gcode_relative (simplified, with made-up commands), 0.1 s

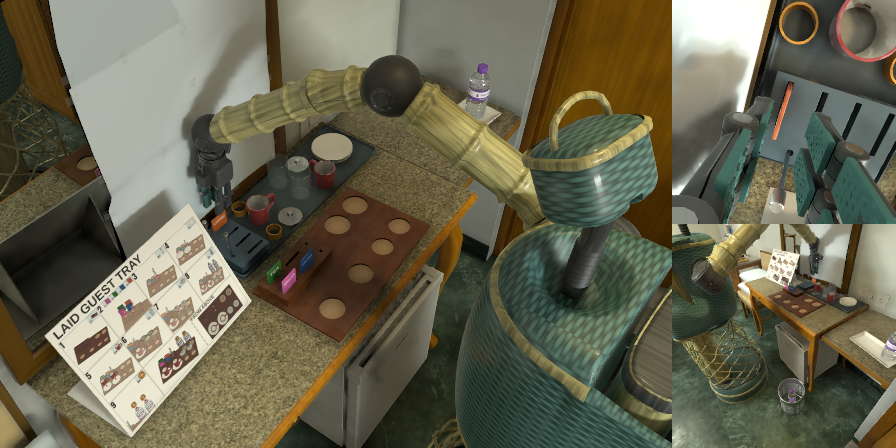R 925 33 890, 7 0 -100, -99 -9 -7, 28. Base. Camera -113 799 2178, 44 -52 -74, -76 -65 0

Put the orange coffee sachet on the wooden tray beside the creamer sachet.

G91 G1 X0.2 Y-0.7 Z-11.5 A0.0 B-0.7 C0.0 S28.0
